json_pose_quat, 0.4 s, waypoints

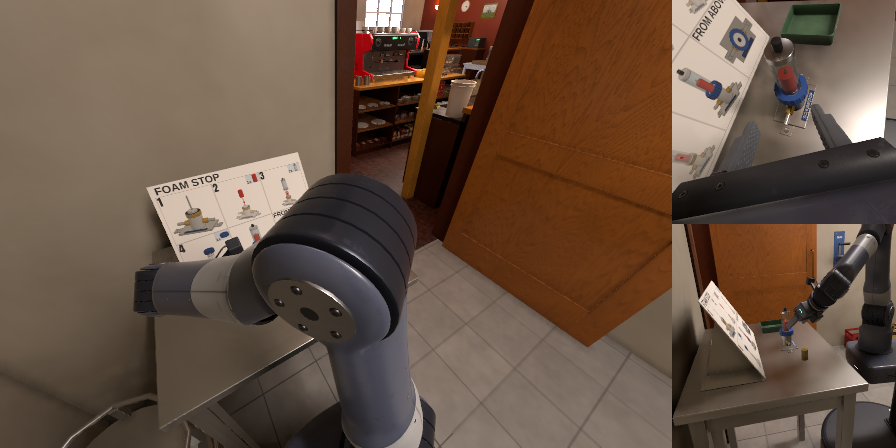R 431 124 120, 43 -60 -68, -81 -59 1, 65. Camera 18 118 580, 70 -33 -63, -43 -91 0
{"arm": {"position": [0.431, 0.124, 0.120], "rotation": [0.185, 0.817, -0.414, 0.357], "gripper": 0.065}}

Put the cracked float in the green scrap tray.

{"arm": {"position": [0.411, 0.148, 0.106], "rotation": [0.099, 0.893, -0.218, 0.382], "gripper": 0.047}}
